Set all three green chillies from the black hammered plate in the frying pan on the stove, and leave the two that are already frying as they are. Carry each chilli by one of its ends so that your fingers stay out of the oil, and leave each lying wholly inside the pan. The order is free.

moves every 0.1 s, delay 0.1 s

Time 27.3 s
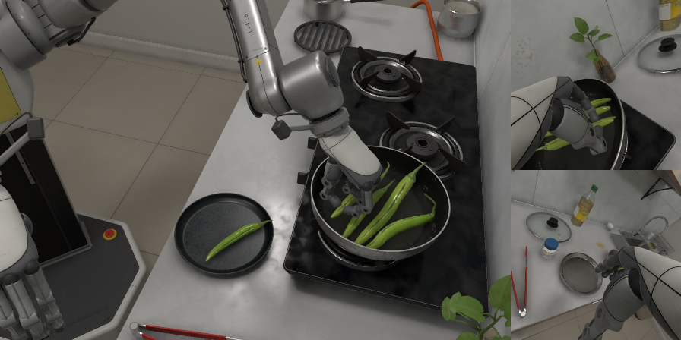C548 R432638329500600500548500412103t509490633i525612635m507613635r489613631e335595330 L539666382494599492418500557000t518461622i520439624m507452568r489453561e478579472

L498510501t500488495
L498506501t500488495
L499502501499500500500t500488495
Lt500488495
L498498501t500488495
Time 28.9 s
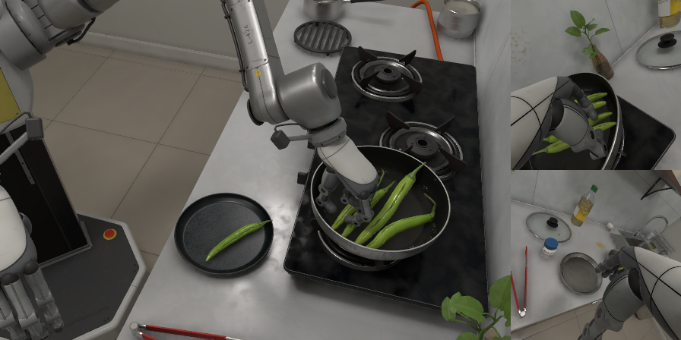C548 R432638329500600500548500412103t509490633i525612635m507613635r489613631e335595330 L539669382493599491418500557010t517468622i518431624m507452574r489456567e478580471

L499493501
L499483501m500500502r500500502
L499469501
L498456501501501499500m500500501
L486455502501502499500
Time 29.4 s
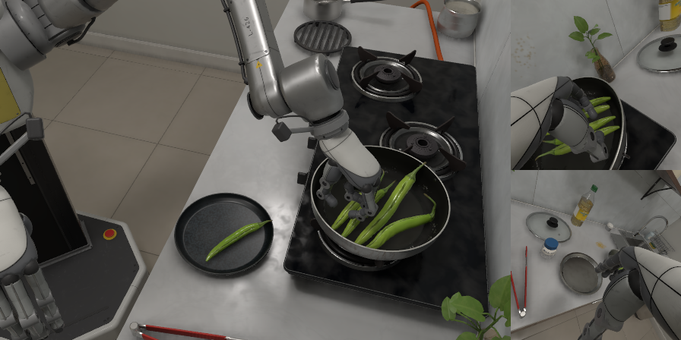C548 R432638329500600500548500412103t509490633i525612635m507613635r489613631e335595330 L539661382494599490418500557012t516469622i518430624m507453579r489456571e477578474

L466464502502503499500
L450478503503504498500
L442489504504505497500
L440499504504505498500
L441508504503505499500
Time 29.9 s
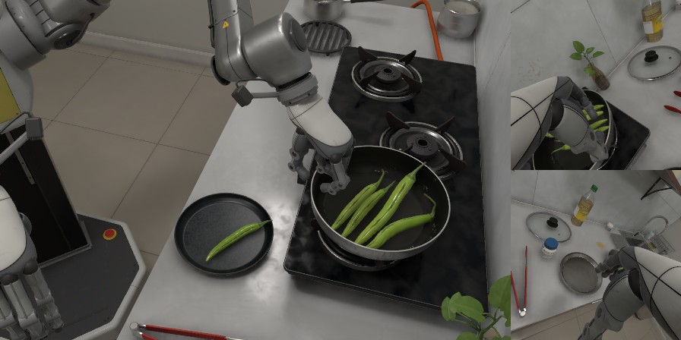C548 R432638329500600500548500412103t509490633i525612635m507613635r489613631e335595330 L520648383497600494422501562012t516469622i518430624m506453580r489456571e473572485

L444518504503505499500
L448528504503504499500
L452536504502503499500
L457542503501503500500
L463546503e509512480
